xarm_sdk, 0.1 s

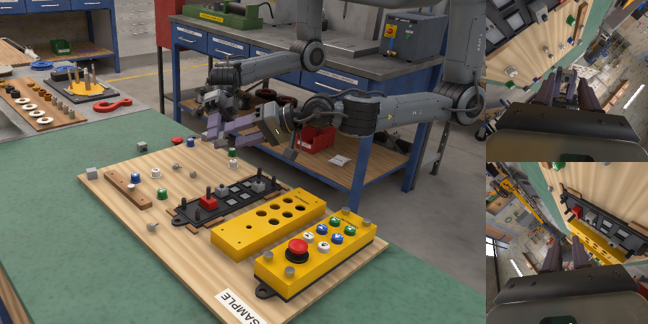R 490 -16 141, 56 71 -43, -62 0 -79, 23. L 463 23 162, 56 -71 -43, 61 1 79, 44. Base. Camera 986 750 565, -53 -71 -47, -81 58 5
right.set_servo_cartesian([489.9, -15.6, 141.2, -118.8, 26.0, -51.9])
right.set_gripper_position(206)
left.set_servo_cartesian([463.1, 23.3, 162.1, 118.5, 26.0, 51.9])
left.set_gripper_position(396)
base.move(0.0, 0.0, 0.0)

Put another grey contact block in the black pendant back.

right.set_servo_cartesian([490.2, -16.2, 141.4, -118.8, 26.0, -51.9])
right.set_gripper_position(7)
left.set_servo_cartesian([472.0, 12.0, 155.9, 118.1, 25.7, 51.7])
base.move(0.0, 0.1, 0.0)
